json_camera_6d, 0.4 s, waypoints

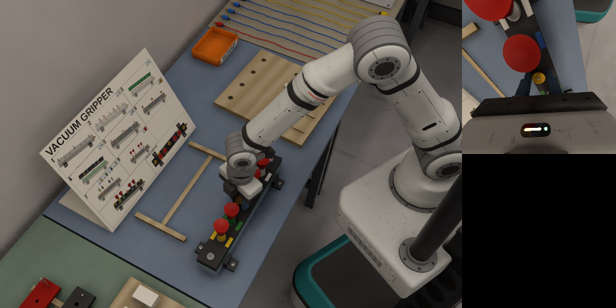R 24 122 1269, 0 59 81, 67 60 -43, 32. Base. Camera 1177, 0 -59 -81
{"arm": {"position": [0.024, 0.122, 1.269], "rotation": [0.741, -0.544, 0.393, 0.671, 0.601, -0.434], "gripper": 0.032}, "base": [0.000, 0.000, 0.000]}

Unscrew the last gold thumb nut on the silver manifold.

{"arm": {"position": [0.024, 0.121, 1.268], "rotation": [0.736, -0.549, 0.396, 0.677, 0.596, -0.431], "gripper": 0.020}, "base": [0.000, 0.000, 0.000]}
